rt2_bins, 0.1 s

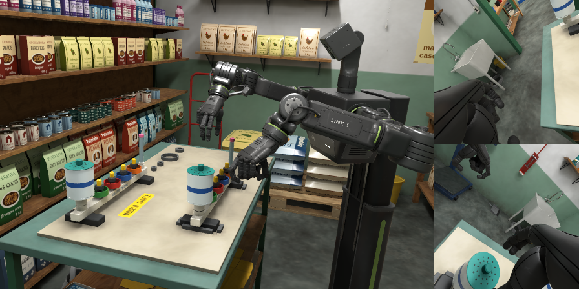R 565 135 312, 3 1 -100, 62 78 2, 62, tips 13 2 105, 20 77 106, 5 76 106, -8 34 55, -18 33 50. L 531 406 264, 0 -1 -100, -98 -20 1, 28, tips 13 -11 90, 13 -68 92, 5 -37 62, -9 -34 55, -18 -33 50. Base. Camera 810 1207 598, -23 -93 -28, -97 22 5

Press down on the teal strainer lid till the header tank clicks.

0 126 127 129 128 128 128 58 128 128 128 128 128 128 128 128 128 128 128 128 128 128 128 128 128 128 128 128 128 164 128 128 128 128 128 128 128 128 128 128 128 128 128 128 128 128 128 128
